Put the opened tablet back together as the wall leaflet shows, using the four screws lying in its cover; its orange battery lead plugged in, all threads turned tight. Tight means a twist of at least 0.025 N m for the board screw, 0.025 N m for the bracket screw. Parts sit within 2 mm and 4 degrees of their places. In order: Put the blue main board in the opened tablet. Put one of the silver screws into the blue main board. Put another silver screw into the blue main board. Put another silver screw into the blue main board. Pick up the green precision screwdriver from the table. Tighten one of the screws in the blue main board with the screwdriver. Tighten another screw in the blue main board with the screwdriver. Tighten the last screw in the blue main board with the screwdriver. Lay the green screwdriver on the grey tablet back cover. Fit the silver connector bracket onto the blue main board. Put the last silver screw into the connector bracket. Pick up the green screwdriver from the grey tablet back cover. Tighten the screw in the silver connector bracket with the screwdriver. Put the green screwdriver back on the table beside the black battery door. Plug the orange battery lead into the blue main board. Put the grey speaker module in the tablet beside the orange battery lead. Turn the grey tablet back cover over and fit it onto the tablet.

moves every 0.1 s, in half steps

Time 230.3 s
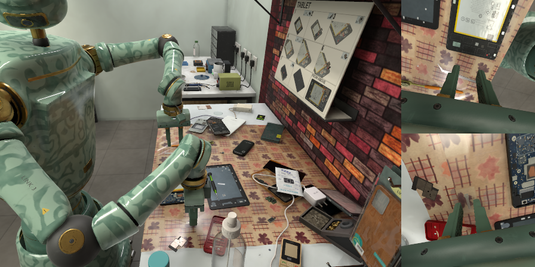C529 R497633373500600500490500600020e445597326 L478618444500600500401500484030e468543513

hold
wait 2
R507498503500500500480
R515498504
R521498503
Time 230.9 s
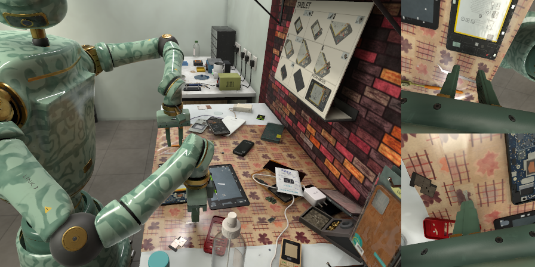C529 R499633374500600500490500600000e446596327 L478618444500600500401500484030e468543513

R523500502
R521506503
R518512501
R510514500
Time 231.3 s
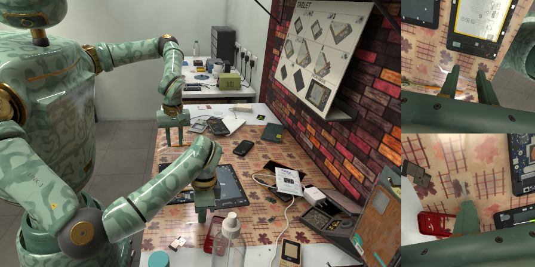C529 R504635374500600500490500600000e447597331 L478618444500600500401500484030e468543513

R500512500
R480506499
R461504496e476512480
R450504494e473512472
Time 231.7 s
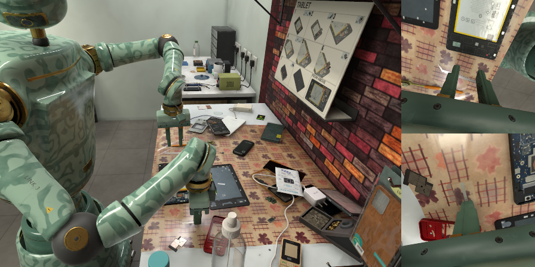C529 R499636374501600500490500600000e445598329 L478618444500600500401500484030e468543513

R449504496e475508470
R451504496e477506469
R448504494500500502500e475504472
R448504494
